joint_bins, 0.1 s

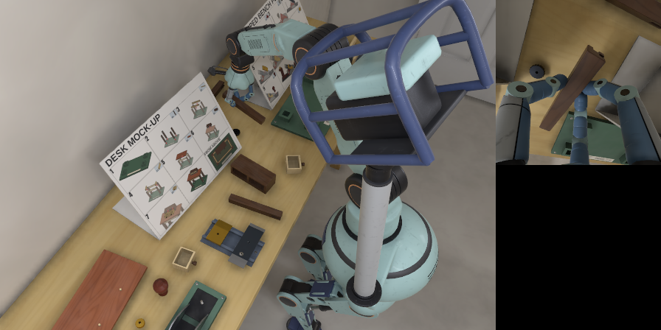R joints 23 25 91 6 51 72, 494 -208 93, 8 -2 -100, -15 -99 1, 17, tips 0 -24 146, 9 9 143, -8 9 144. Torso joints 226. Base. Camera -40 721 1167, 28 -52 -80, -88 -48 1

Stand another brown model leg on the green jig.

132 113 147 136 116 123 2 128 128 128 128 128 128 128 128 128 128 128 128 128
